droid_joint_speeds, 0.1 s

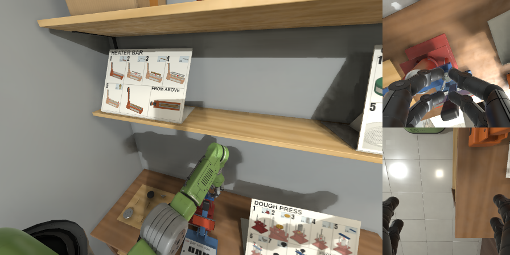R joints 70 -20 90 43 117 151 45, 218 -582 233, 0 0 -100, 100 3 0, 126, tips 18 -74 147, 18 74 147, -18 74 147, -18 -74 147. L joints -17 4 92 10 131 133 -145, 540 55 254, 0 0 -100, -39 -92 0, 5, tips 18 10 147, 18 -11 147, -18 -9 146, -18 11 146. Torso joints 748. Base. Camera 118 27 861, 82 28 -49, 32 -95 0

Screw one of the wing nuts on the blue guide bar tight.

[0.00, 0.00, 0.00, 0.00, 0.00, 0.00, 0.00, 0.00, 0.000, 0.000, 0.000, 0.000, 0.000, 0.000, 0.000, 0.000, 0.000, 0.000, 0.000, 0.000, 0.00, -0.04, -0.26, 0.46, -0.21, 0.29, 1.87, 0.90, 0.000, 0.000, 0.000, 0.000, 0.000, 0.000, 0.000, 0.000, 0.000, 0.000, 0.000, 0.000, 0.000, 0.000, 0.000, 0.00]
